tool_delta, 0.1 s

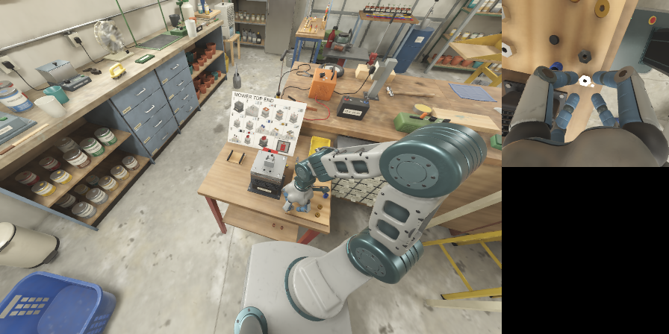R 190 695 320, 0 100 0, -75 0 -66, 39, tips 0 -29 157, 30 0 158, 0 29 157, -29 0 158. Base. Camera 749, 0 80 60, 100 0 0

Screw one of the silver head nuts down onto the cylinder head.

R500500503500500500498t500503499i496500499m500498500r504500499
